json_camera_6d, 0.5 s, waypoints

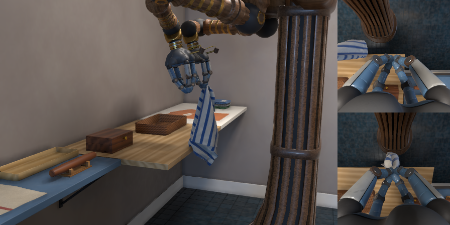R 170 -139 1999, 26 96 5, -89 26 -38, 0, tips 0 -11 178, 11 0 180, -1 3 174, -13 2 179. L 80 -104 1769, 25 97 5, 38 -5 -92, 6, tips 0 11 181, 11 -1 180, 2 -14 181, -7 -2 179. Base. Camera 494, 1 -99 -16
{"right": {"position": [0.170, -0.139, 1.999], "rotation": [0.379, -0.054, -0.924, -0.889, 0.257, -0.380], "gripper": 0.000, "thumb": [0.000, -0.011, 0.178], "index": [0.011, 0.000, 0.180], "middle": [-0.001, 0.003, 0.174], "ring": [-0.013, 0.002, 0.179]}, "left": {"position": [0.080, -0.104, 1.769], "rotation": [0.891, -0.249, 0.380, 0.380, -0.054, -0.924], "gripper": 0.006, "thumb": [0.000, 0.011, 0.181], "index": [0.011, -0.001, 0.180], "middle": [0.002, -0.014, 0.181], "ring": [-0.007, -0.002, 0.179]}, "base": [0.000, 0.000, 0.000]}

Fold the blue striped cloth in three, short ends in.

{"right": {"position": [0.170, -0.139, 1.999], "rotation": [0.379, -0.054, -0.924, -0.888, 0.257, -0.380], "gripper": 0.000, "thumb": [0.000, 0.017, 0.157], "index": [-0.032, 0.000, 0.144], "middle": [0.000, -0.027, 0.149], "ring": [0.028, 0.000, 0.146]}, "left": {"position": [0.080, -0.104, 1.769], "rotation": [0.891, -0.249, 0.380, 0.380, -0.053, -0.924], "gripper": 0.000, "thumb": [0.000, 0.004, 0.177], "index": [0.004, 0.000, 0.176], "middle": [0.002, -0.007, 0.177], "ring": [-0.001, -0.001, 0.176]}, "base": [0.000, 0.000, 0.000]}
